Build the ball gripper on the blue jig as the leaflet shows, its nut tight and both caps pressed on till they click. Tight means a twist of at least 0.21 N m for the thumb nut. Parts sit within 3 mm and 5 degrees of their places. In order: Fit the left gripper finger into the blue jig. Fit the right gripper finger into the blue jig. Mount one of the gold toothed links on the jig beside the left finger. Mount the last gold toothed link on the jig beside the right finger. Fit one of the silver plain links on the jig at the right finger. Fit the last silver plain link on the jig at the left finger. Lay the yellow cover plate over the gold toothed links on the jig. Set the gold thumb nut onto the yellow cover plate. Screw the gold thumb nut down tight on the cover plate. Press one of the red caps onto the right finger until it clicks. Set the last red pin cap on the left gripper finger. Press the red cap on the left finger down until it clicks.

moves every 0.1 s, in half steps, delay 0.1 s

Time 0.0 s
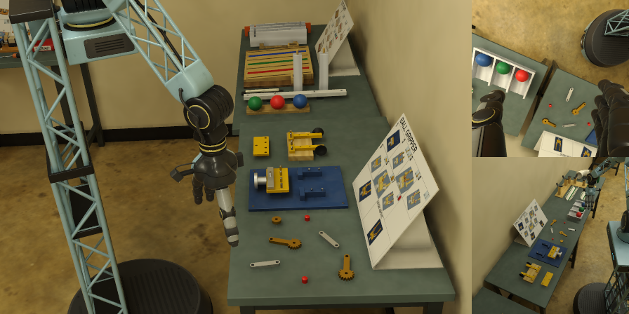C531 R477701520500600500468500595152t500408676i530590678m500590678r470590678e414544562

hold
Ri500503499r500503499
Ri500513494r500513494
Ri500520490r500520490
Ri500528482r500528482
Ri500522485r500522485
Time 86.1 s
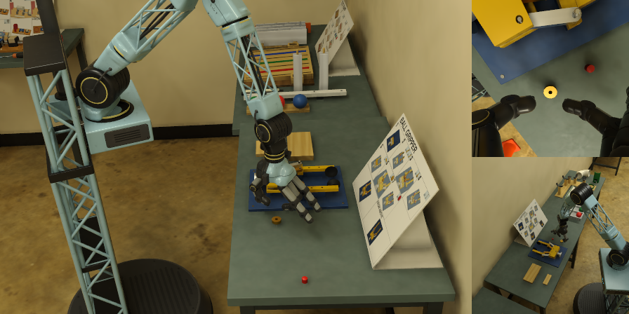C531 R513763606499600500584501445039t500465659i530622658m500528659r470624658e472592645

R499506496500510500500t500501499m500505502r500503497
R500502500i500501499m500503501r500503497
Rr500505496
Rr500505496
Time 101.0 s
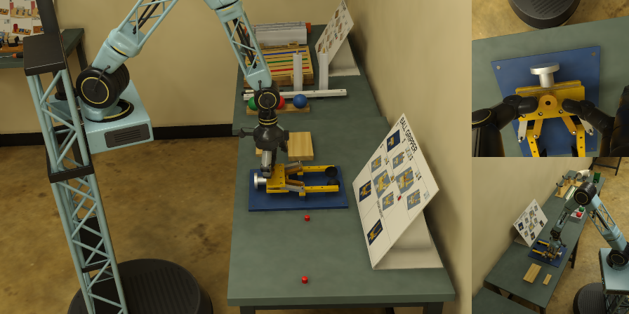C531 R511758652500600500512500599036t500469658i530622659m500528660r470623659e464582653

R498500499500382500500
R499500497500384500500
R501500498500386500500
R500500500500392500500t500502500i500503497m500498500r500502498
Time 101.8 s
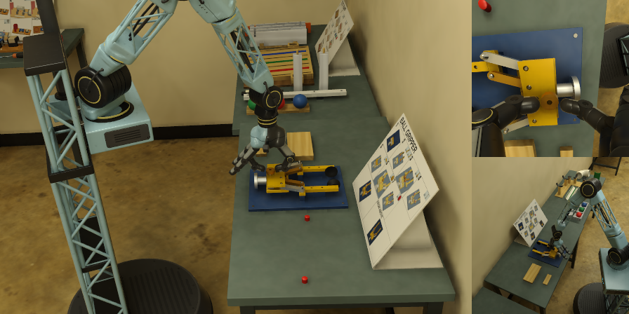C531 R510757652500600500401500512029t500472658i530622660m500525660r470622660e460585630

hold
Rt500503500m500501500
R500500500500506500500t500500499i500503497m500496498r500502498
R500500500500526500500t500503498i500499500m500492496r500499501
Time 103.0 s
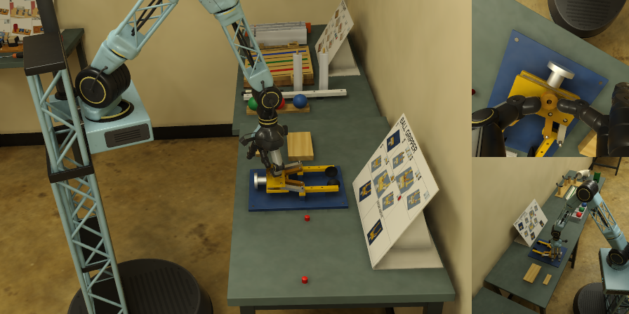C531 R511757652500600500474500597023t500474658i530613667m500520659r470613666e463582647

R499502502500618500500
R499502502500618500500i500503497r500498502
R499502502500618500500e508502558
R499502504500616500500i500501499r500498502
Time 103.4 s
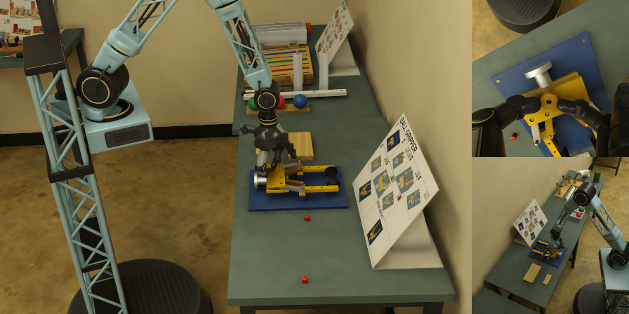C531 R511757651500600500559500581023t500474658i530615666m500520659r470611667e464582657

R499502504500616500500
R499502504500618500500r500499500
R499504502500618500500i500504497r500499500
R499504502502618501500i500503498r500499501
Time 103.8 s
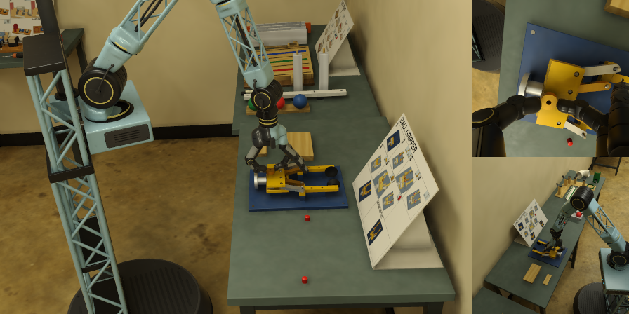C531 R511757651500600500600500505022t500474657i530611668m500520659r470609669e466582669

R499504502502618501500r500498501e513514561
R497504501500616500500r500497502
R497504501499612502500i500501499r500498501
R497504501499608502500i500499500r500498501
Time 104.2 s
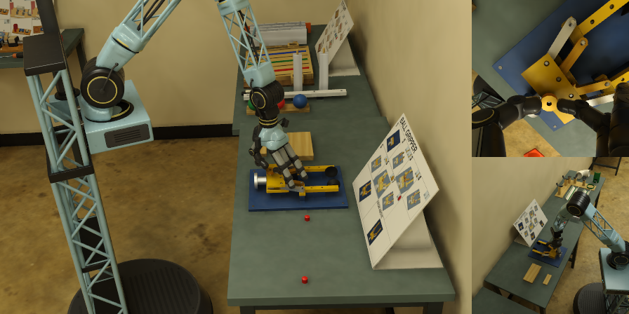C531 R511757651500600500567500426022t500475657i530614666m500520659r470607670e467584681

R497504501500606500500m500496499r500498501
R497504503500602500500i500497502
R495504503502600501500i500494504
R494504504501598503500i500492505m500495498r500497502
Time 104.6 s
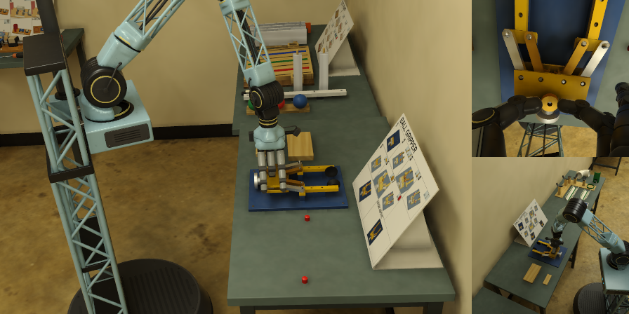C531 R511757650501600500493500400022t500475657i530612667m500521660r470605671e469588693

R496506505501596503500t500502499i500493504m500494497r500494503
R498504506500594500500t500501499i500494503m500495498r500494503e506530557
R498504506500592500500r500498501
R498504506501592503500i500499500m500495499r500504498
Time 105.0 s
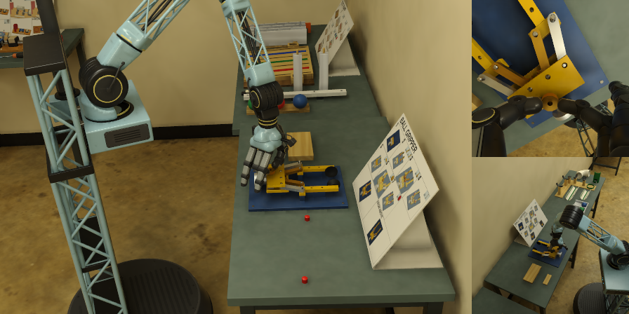C531 R510757650500600500428500431022t500476657i530604672m500521659r470600674e470593704

R500504506501590503500i500503498r500507496
R501504504500588500500i500505497r500507496
R501506504500588500500i500506497r500506497e504532546
R501506504502582501500i500502499m500497499r500502499
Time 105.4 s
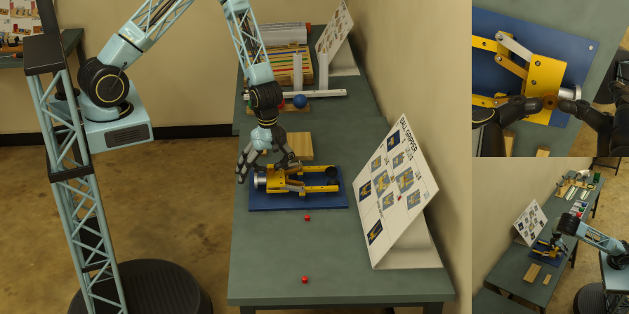C531 R510757651500600500400500492022t500476656i530605671m500521659r470605671e471598714

R501504504501570503500i500497501m500499500r500497502
R501504504499552502500t500499500i500495502m500501500
R501504503500528500500
Rm500502501r500498501
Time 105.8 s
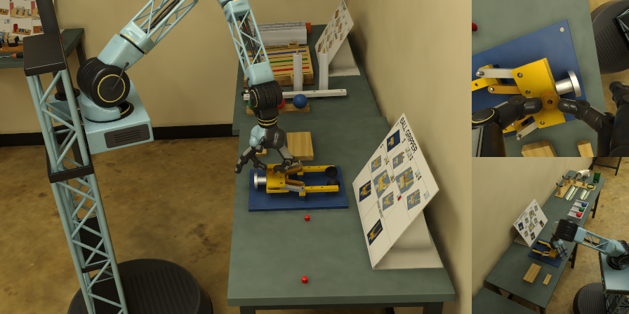C531 R510757651500600500410500544022t500476656i530604671m500521659r470606671e471603721

Rt500498500
Rt500496500m500505501
Rt500495501i500509495m500507501r500509494
Ri500512493r500515490
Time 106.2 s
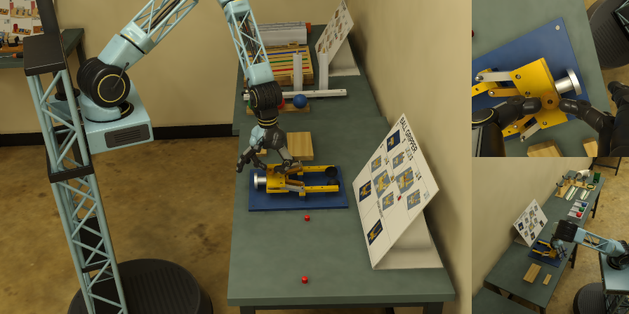C531 R510758651500600500412500547026t500474656i530603671m500524660r470604672e471604721

Rt500497501i500517489m500503500r500516489
R500500500500488500500i500513491r500512491
R500500500500464500500i500509493r500508494
R498500499500440500500i500505496e499486483
